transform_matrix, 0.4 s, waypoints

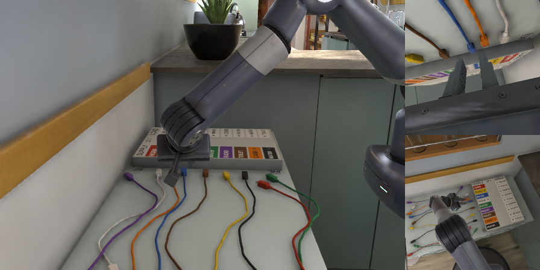R 607 -1 52, 9 -76 -64, 99 11 0, 23. Base. Camera 514 871 383, 5 -96 -29, -100 -6 0
matrix: -0.070 0.994 0.088 0.607 0.634 0.113 -0.765 -0.001 -0.770 0.003 -0.638 0.052; gripper: 0.023
base: 0.000 0.000 0.000

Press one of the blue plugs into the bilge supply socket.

matrix: -0.069 0.994 0.089 0.608 0.635 0.113 -0.764 -0.012 -0.769 0.004 -0.639 0.051
